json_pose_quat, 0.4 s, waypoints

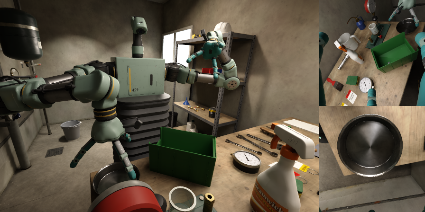R 450 -225 1005, 4 5 -100, 74 -67 0, 142, tips 0 -108 127, 96 55 129, -96 55 128. L 363 205 1314, 58 -65 -48, -73 -68 3, 142, tips 0 82 147, 71 -41 147, -71 -41 147. Camera 857 -271 1317, -85 43 -30, 44 90 3
{"right": {"position": [0.450, -0.225, 1.005], "rotation": [0.015, -0.913, -0.407, -0.031], "gripper": 0.142, "thumb": [0.000, -0.108, 0.127], "index": [0.096, 0.055, 0.129], "middle": [-0.096, 0.055, 0.128]}, "left": {"position": [0.363, 0.205, 1.314], "rotation": [0.216, 0.791, -0.338, 0.462], "gripper": 0.142, "thumb": [0.000, 0.082, 0.147], "index": [0.071, -0.041, 0.147], "middle": [-0.071, -0.041, 0.147]}}

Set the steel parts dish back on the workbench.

{"right": {"position": [0.428, -0.258, 1.078], "rotation": [0.096, -0.897, -0.400, -0.160], "thumb": [0.000, -0.109, 0.127]}, "left": {"position": [0.362, 0.203, 1.315], "rotation": [0.215, 0.791, -0.338, 0.462]}}
